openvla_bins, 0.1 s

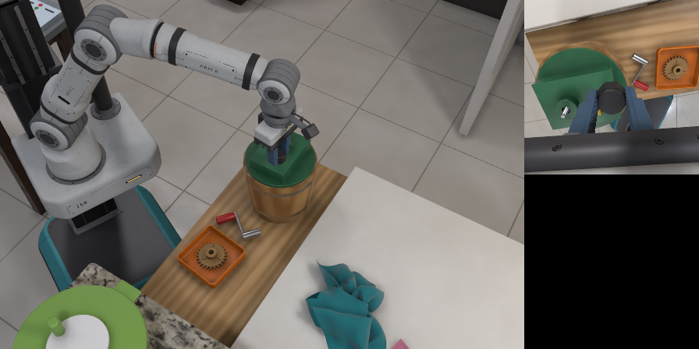R 37 -45 1319, 2 60 80, -63 63 -46, 30. Camera 1306, -2 -60 -80

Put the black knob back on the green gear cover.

131 114 142 128 122 120 0
